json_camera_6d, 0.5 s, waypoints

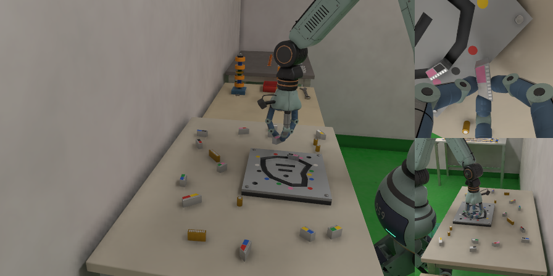R 232 -9 1051, -1 92 39, 1 -39 92, 13, tips 0 -14 146, 14 8 146, -11 6 145. Base. Camera 484, 0 -92 -40
{"arm": {"position": [0.232, -0.009, 1.051], "rotation": [-1.000, -0.015, 0.007, 0.012, -0.391, 0.920], "gripper": 0.013, "thumb": [0.000, -0.014, 0.146], "index": [0.014, 0.008, 0.146], "middle": [-0.011, 0.006, 0.145]}, "base": [0.000, 0.000, 0.000]}

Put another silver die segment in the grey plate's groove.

{"arm": {"position": [0.265, 0.013, 1.000], "rotation": [-0.593, -0.347, 0.726, 0.805, -0.222, 0.551], "gripper": 0.000, "thumb": [0.000, -0.006, 0.142], "index": [0.002, 0.000, 0.139], "middle": [-0.002, 0.002, 0.140]}, "base": [-0.001, 0.000, 0.000]}
